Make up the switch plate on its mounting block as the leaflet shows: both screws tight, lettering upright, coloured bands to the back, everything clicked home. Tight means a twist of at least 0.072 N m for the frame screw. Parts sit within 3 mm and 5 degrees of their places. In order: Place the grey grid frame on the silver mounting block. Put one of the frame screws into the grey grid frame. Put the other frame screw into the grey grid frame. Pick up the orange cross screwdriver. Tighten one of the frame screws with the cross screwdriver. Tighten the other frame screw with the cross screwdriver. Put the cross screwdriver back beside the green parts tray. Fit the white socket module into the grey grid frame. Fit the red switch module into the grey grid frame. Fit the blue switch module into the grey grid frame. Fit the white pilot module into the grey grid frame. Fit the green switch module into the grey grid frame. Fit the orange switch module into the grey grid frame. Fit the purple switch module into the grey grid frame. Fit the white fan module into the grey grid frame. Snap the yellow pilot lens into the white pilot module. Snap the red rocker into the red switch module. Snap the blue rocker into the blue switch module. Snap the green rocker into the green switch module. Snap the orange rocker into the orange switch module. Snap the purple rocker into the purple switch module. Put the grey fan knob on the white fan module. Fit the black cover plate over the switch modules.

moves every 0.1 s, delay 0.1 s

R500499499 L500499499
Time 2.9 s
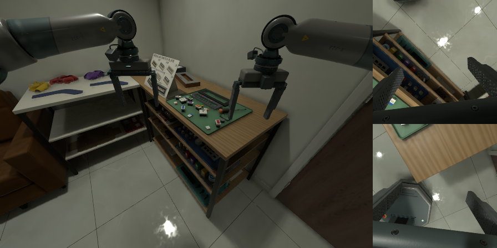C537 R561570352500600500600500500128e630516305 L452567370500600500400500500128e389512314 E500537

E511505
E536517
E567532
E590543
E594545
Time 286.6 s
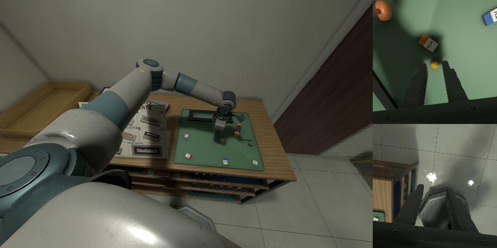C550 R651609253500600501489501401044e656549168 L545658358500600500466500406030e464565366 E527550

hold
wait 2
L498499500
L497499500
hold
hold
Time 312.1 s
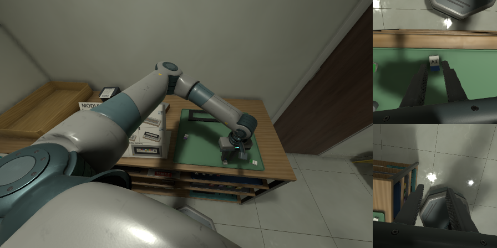C550 R651609253500600501489500401044e656549168 L552657321500600500400500494029e481565362 E527550

hold
hold
hold
hold
hold
hold
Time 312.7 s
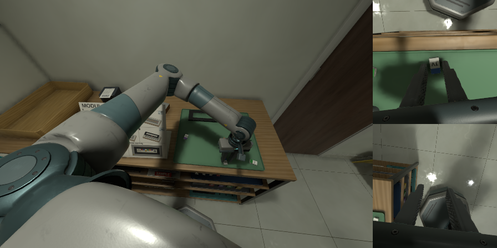C550 R651609253500600501489500401044e656549168 L552658321500600499400500496029e482567362 E527550

L498499500
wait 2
L499505501
L499510502501500500500
L499515502
L499516501
L499513500
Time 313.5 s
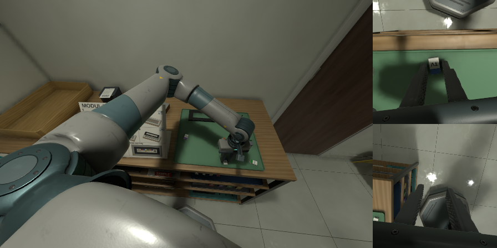C550 R651609253500600501489500401044e656549168 L552662322500600500400500496029e482570362 E527550

L499509500
hold
hold
hold
L499500499500500500471
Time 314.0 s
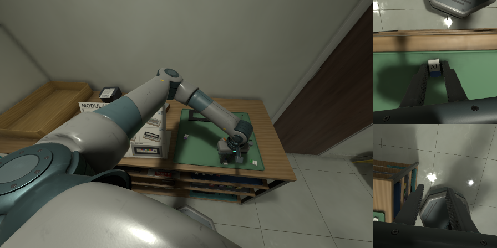C550 R651609253500600501489500401044e656549168 L552665322500600500400500496029e482571361 E527550

hold
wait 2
L498499500
L496499504
L493499508
L491499512
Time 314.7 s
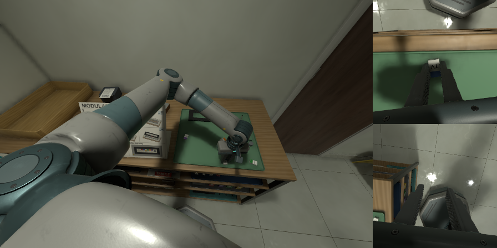C550 R651609253500600501489500401044e656549168 L552665323500600500400500496020e481571362 E527550

L491499512
L493499509
hold
L498499502
hold
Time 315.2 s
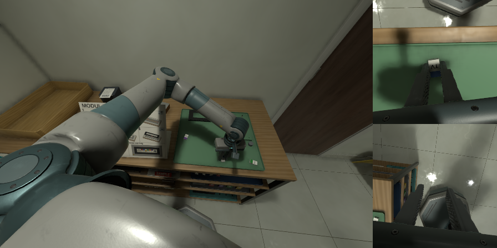C550 R651609253500600501489500401044e656549168 L550665326500600500400500496020e478571363 E527550

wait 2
L499499500500500500510
L499499500500500500509
hold
L499499499
L499494499
L498485499
